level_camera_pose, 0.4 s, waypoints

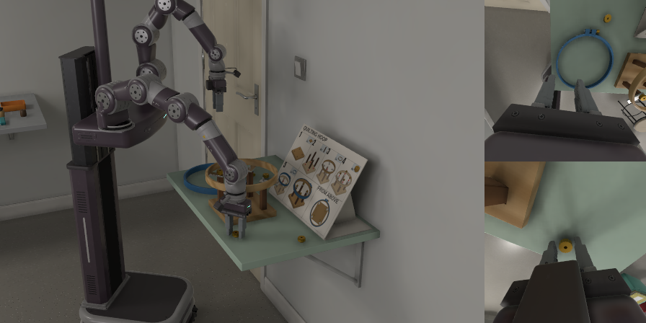R -29 955 1754, -1 100 1, 89 1 -46, 36. L -105 691 2338, -1 100 -1, 29 -1 -96, 39. Base. Camera 972, 0 37 93, 100 1 0
R493739688499600501589501454036 L474673834499600499529499404039 B500500500

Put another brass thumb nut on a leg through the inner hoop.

R493739688500600501589500454000 L474673834499600500529500404039
